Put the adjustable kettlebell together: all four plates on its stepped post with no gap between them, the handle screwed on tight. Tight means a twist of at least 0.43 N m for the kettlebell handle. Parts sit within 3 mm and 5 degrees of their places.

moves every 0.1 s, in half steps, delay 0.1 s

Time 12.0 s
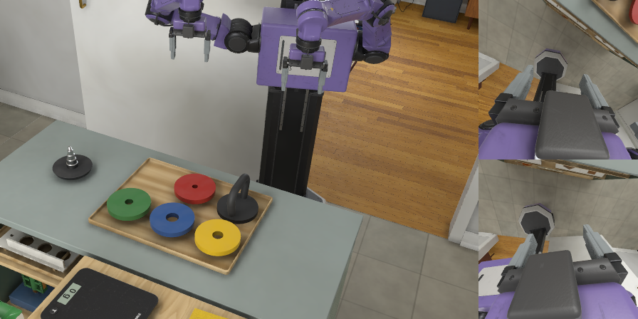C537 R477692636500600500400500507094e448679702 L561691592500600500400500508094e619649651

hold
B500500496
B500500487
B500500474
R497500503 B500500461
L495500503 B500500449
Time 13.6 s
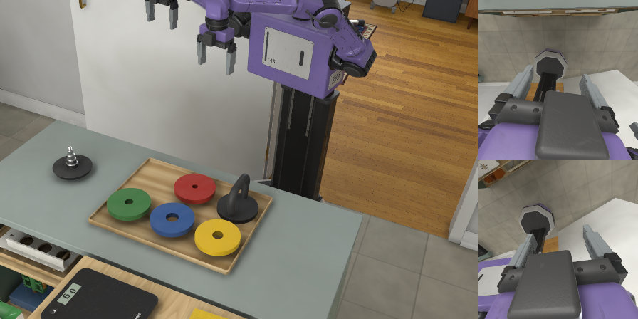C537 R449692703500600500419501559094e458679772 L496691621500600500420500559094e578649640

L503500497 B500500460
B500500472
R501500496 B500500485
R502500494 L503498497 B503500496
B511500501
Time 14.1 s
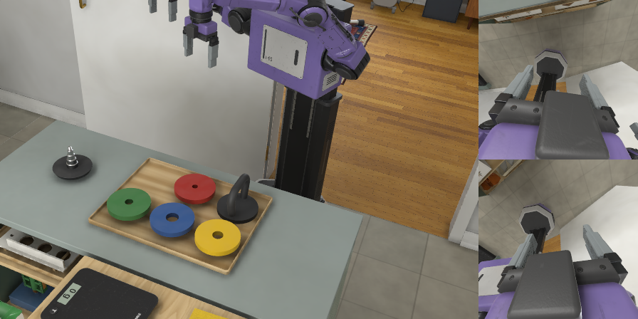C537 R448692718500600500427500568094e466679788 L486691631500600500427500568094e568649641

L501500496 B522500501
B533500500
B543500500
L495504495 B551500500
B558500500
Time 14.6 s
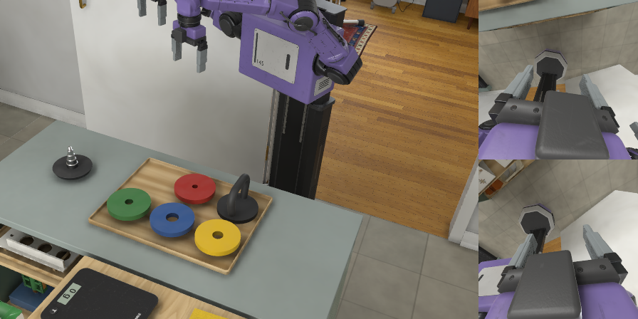C537 R437692706500600500426500568094e457679778 L476691619500600500427500568094e560649631

B564500500
B568500500
B570500500
B569500500
B567500500
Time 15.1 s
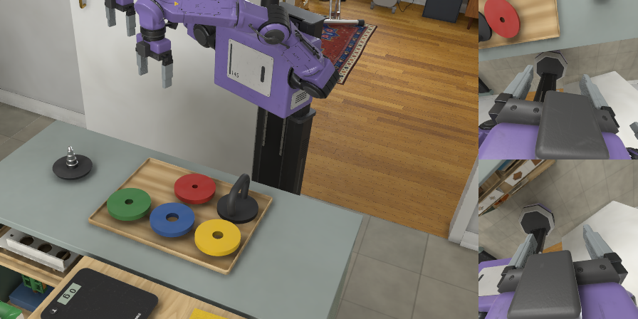C537 R414692680500600500426500568094e434679753 L452691594500600500427500568094e537649607

B563500500
B558500500
B550500500
B541500500
B531500500
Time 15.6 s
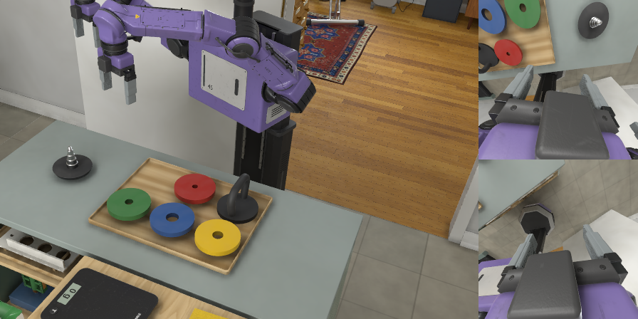C537 R393693657500600500426500568094e413679730 L431691571500600500427500568094e516649583

B520500500
B509500501
B502500509
B500500525
R502498499 B499500544
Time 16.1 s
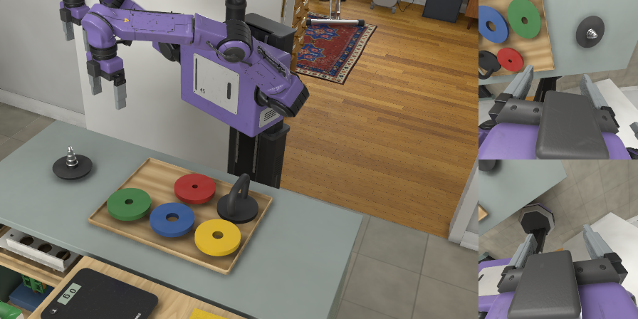C537 R388692651500600500425500567094e406679722 L428691565500600500426500567094e510649576

L502502492 B499500557
B500500562
B501500559
B500500548
B500500531
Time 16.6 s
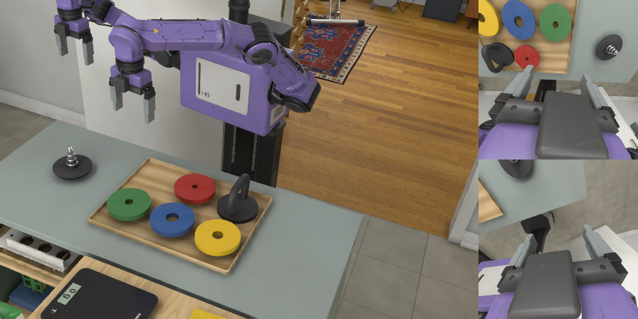C537 R392692623500600500414500550094e395679699 L448691548500600500414500550094e525649576

hold
R498500506 L497500505
R497500503
R499500502 L498500501
hold
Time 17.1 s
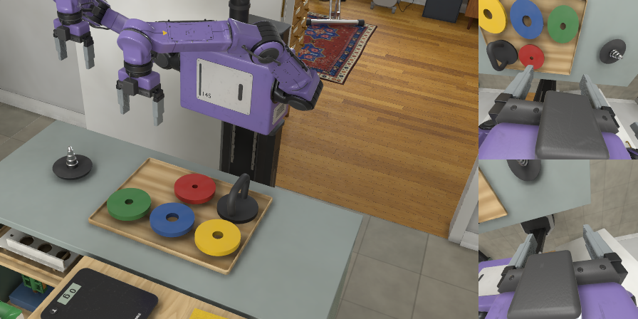C537 R393692620500600500412500547094e393679692 L452691546500600500412500547094e529649576

hold
hold
hold
R515508481498488501500 L512508495498510501500
R533516459496476501500 L526516486498522501500
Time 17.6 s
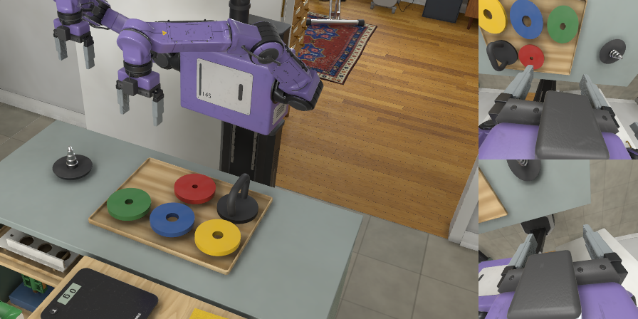C537 R393692620500600500412500547094e393679692 L452691546500600500412500548094e529649576

R560528427493458502500 L544528472495538503500
R577536402491446504500 L558538461495550505500
R590544383489436503500 L564544455494558507500
R593546371487432503500 L566546453494562507500
R594548368485430500500e493484399 L564548453494564507500e584510446
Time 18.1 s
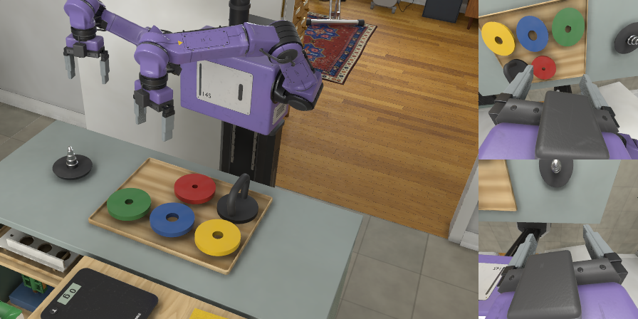C537 R407699602499600495401500515094e391677683 L462698539496600497431500572094e540646571

R595548366484430498500e498492390 L560548452494562507500e583520443
R593546365485432496500e504500383 L557546449496562507500
R594546363485432496500e511504379 L553544448496560507500
R592544363487434495500e518512375 L549544447498558508500
R592544363487436495500e525520372 L546544450497558510500
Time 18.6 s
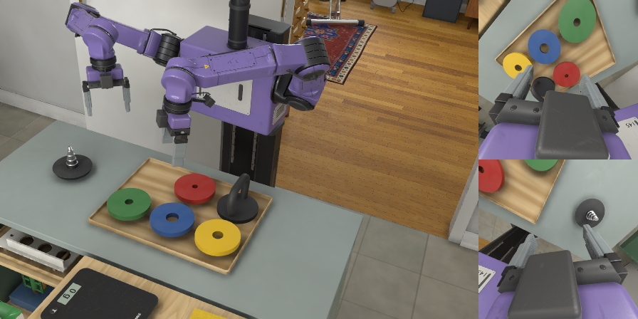C537 R426709574505599487406500466094e391674659 L474708529489599497470500595094e557650560

R591542365487438493500e536528371 L542544449498556508500
R591542365487440493500e546534371 L540544450500556508500
R588540368490442491500e557538376 L535542451500552508500
R585538371490444491500e566542383 L532538455500550508500
R581538379492448492500e576542390 L530536458500546506500
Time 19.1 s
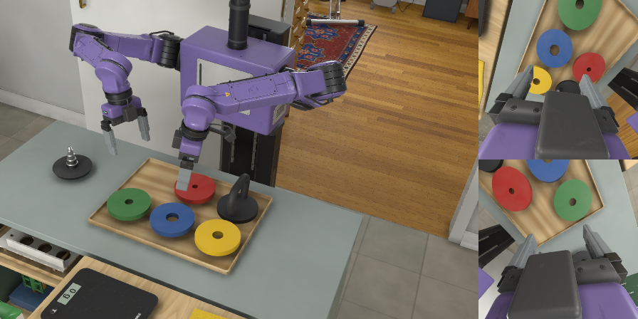C537 R444717546516598485430501429094e399679631 L482717518482598502511500599094e568660550

R577538388491452494500e585540396 L526538463500544506500
R567552402493458494500e582544414 L519552468501538504500
R556572420493466494500e569552433 L515572473501530504500
R536598447495478497500e539558461 L508596484501520502500
R517612473e514558479 L504610491
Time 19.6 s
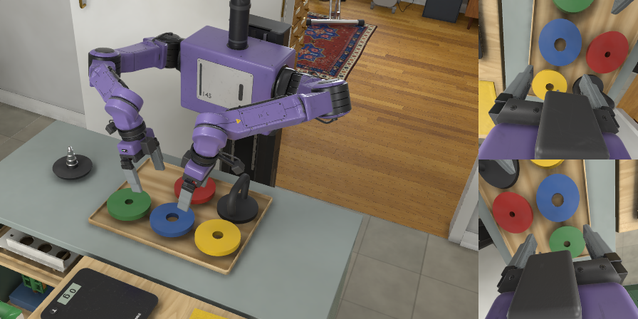C537 R459728524526596488456501410094e416688610 L487728510480598508539500592094e572670545

R504604491e498552493 L501604498
R501584498e494544498 L499584502
R500550500498500499500e493528502 L499550502
R501526502
hold
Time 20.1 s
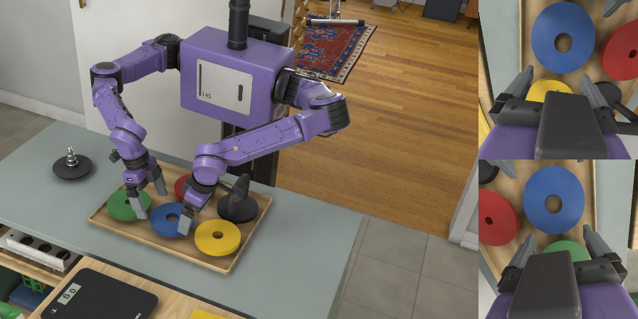C537 R460746522527596488459500409094e418698608 L487746510480597509541500591094e572678541

R499502502 L501502502
hold
hold
hold
R500512500 L498512499
R498524499 L498524499
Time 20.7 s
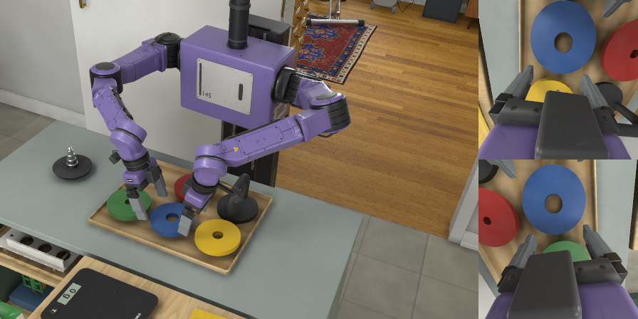C537 R460747522527596488459500409094e417699608 L487747510480597509541500591094e573678541

R498534499 L498534499
R498534499 L498534499
R504526499 L495526503
R509516498 L493516504
R509508498 L493508504
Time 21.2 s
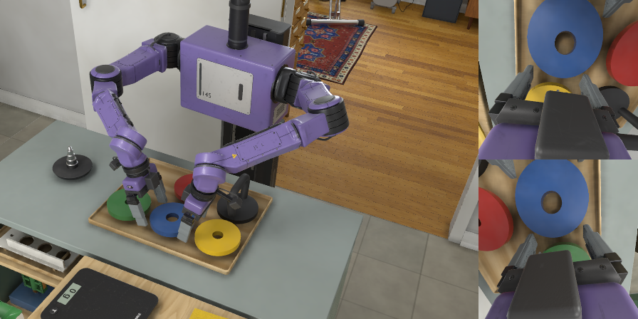C537 R460753522527596488459500409094e417701608 L487753510480597509541500591094e571680541

hold
hold
R500500500500500500482 L500500500500500500482
hold
hold
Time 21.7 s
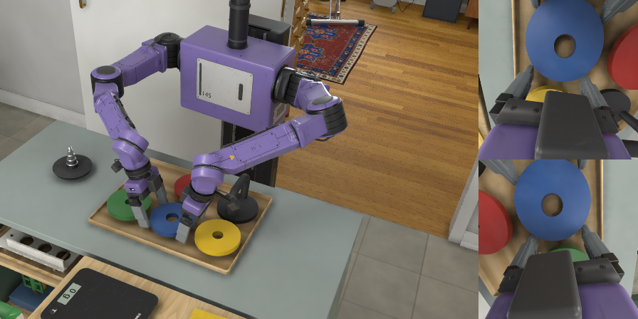C537 R461754522526596488459500409079e418702607 L486754510480598509541500591081e571680540

hold
R507498498 L495498503
R509498496 L491498504
R514498495 L486498507
hold
R516498496
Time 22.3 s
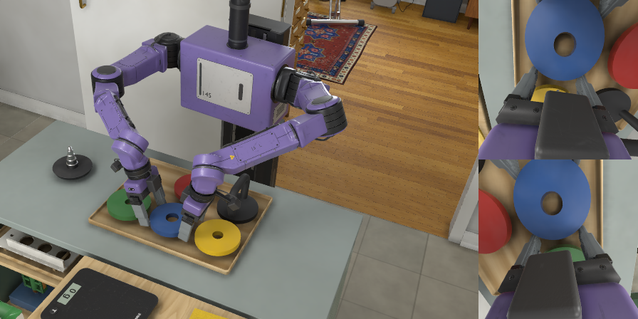C537 R460754522525596488458500409077e418701607 L486754510481598509541500591078e570680540

hold
hold
R516488496499500496490 L486488507503500505490
R516474496499500496490 L486474507503500505490
R520448495498500493497 L483448510
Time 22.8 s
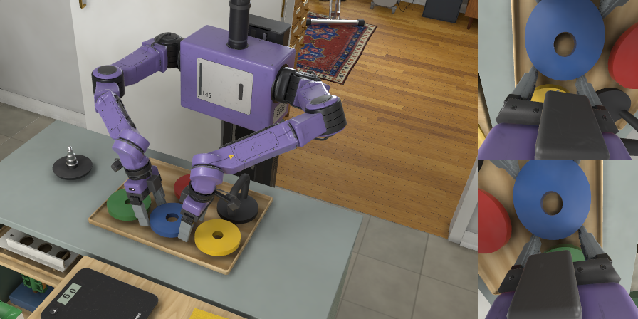C537 R460754522524596489459500409073e418701607 L487754510482598508541500591073e570680540

R521422497e504472499 L484422512500500506496
R520394501e506460500 L484392514
R514376502e511454497 L479376515
R490376506 L458374520
R463390515 L431390527
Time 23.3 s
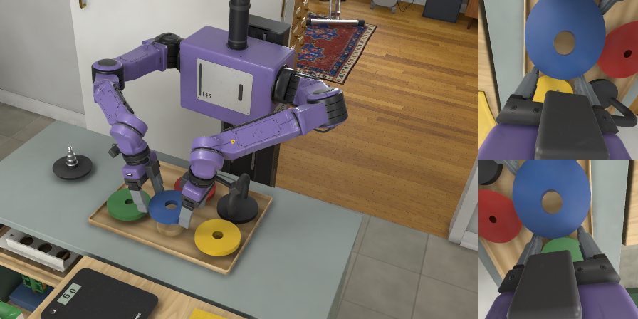C537 R459739521524596489458500409072e419694607 L486739509483598508541500591073e570674543

R429422525498500493500 L399422540e427478512
R406454535 L374454548502502507500e406494511
R393478538 L361478551e393504514
R393490536 L363488551e390510517
R411492533 L379490545
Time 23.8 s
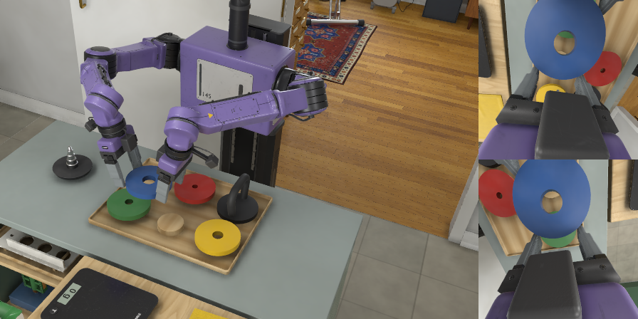C537 R442725527524596489458500409072e411688614 L469725515483598508541499591073e555669546

R435492527 L403490541
R467492516 L436490531
hold
L482492514
hold
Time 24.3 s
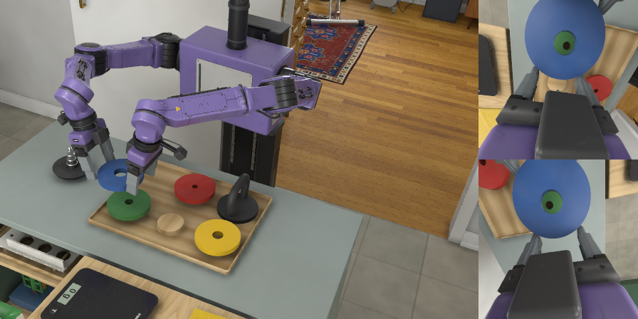C537 R426725532524596489458500409072e404689620 L453725520483598508541499591073e539671549

hold
hold
B500500496
B500500485
B500500469
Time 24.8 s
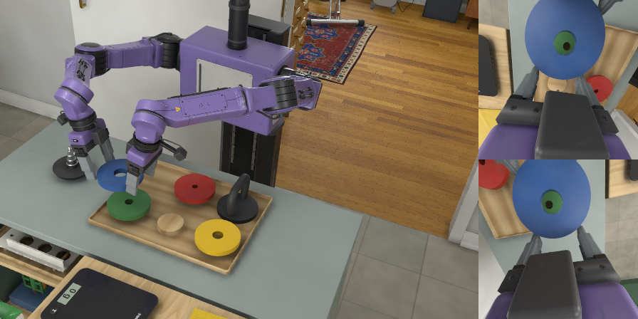C537 R425725532524596489458500409072e404689621 L452725520483598509541499591073e539671549

R514492502 L483492516 B500500453
B500500440
R512492503 B500500432
L485490517502502507500 B500500428
R517490496 B500500428
